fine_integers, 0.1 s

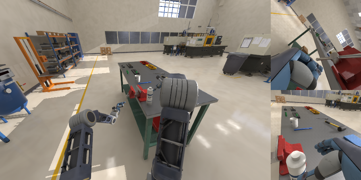R 758 -394 197, 48 46 -75, 69 -72 0, 74, tips 12 -4 105, 18 83 105, 3 82 105, -10 83 102. L 886 -133 0, 23 -95 22, -97 -20 13, 0, tips 18 -38 68, 15 -38 104, 5 -37 62, -9 -34 55. Camera 149 -26 575, 83 -25 -50, -29 -96 0
75829,-39381,19695,-25106,-10107,-9547,7387,1250,-394,10461,1770,8272,10520,339,8234,10523,-1043,8329,10224,88617,-13254,-36,12301,-8426,13905,0,1817,-3760,6783,1480,-3835,10359,513,-3674,6248,-852,-3379,5536

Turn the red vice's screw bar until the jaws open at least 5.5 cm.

77562,-37901,17171,-25178,-10201,-9582,7366,1265,-418,10486,1762,8224,10505,339,8232,10523,-1051,8355,10225,87844,-16545,1030,12340,-8436,13883,0,1811,-3751,6776,1463,-3811,10348,544,-3625,6270,-845,-3307,5614
